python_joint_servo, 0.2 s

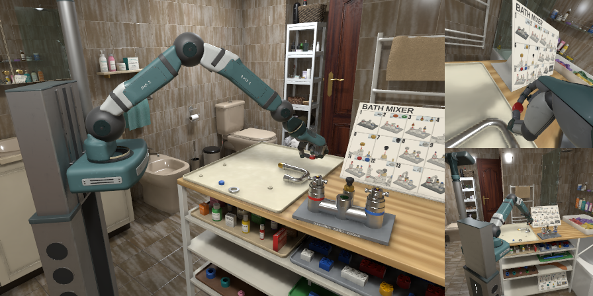R joints -4 46 85 9 26, 752 78 963, 8 27 -96, 96 -28 0, 8, tips 18 31 107, 19 62 108, 6 45 63. Torso joints 671. Base. Camera 358 -923 1359, 6 95 -31, 100 -8 -4
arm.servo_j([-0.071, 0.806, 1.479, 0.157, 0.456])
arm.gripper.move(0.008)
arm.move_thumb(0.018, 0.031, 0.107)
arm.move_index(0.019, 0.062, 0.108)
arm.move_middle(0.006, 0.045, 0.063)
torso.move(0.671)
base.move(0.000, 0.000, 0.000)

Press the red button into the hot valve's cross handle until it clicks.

arm.servo_j([0.006, 0.736, 1.559, 0.155, 0.450])
arm.gripper.move(0.000)
arm.move_thumb(0.018, 0.037, 0.103)
arm.move_index(0.020, 0.053, 0.104)
